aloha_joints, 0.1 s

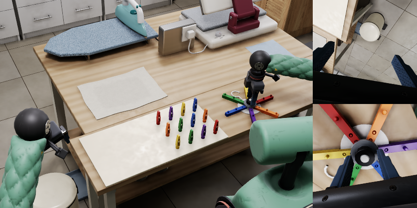R joints 102 65 -98 116 -85 90 159, 676 -357 48, 0 0 -100, -95 31 0, 46. L joints 128 100 -85 125 -71 103 -133, 455 567 295, 37 -16 -91, -23 94 -26, 110. Torso joints 454. Base. Camera -440 630 1214, 69 -32 -65, -40 -92 3
[2.228, 1.737, -1.480, 2.183, -1.248, 1.806, -2.315, 1.00, 1.776, 1.142, -1.703, 2.030, -1.480, 1.579, 2.773, 0.42, 0.454, 0.000, 0.000, 0.000]

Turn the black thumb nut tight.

[2.228, 1.738, -1.481, 2.183, -1.248, 1.805, -2.316, 1.00, 1.773, 1.141, -1.702, 2.030, -1.481, 1.580, 2.739, 0.42, 0.454, 0.000, 0.000, 0.000]
